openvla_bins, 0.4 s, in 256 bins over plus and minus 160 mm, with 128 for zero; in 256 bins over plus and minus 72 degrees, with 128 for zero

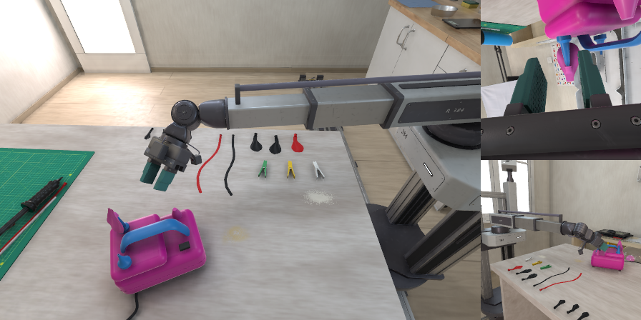R -211 54 600, -41 91 -9, 85 35 -39, 36. Base. Camera 617, -2 -71 -70

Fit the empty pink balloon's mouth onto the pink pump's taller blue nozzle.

done
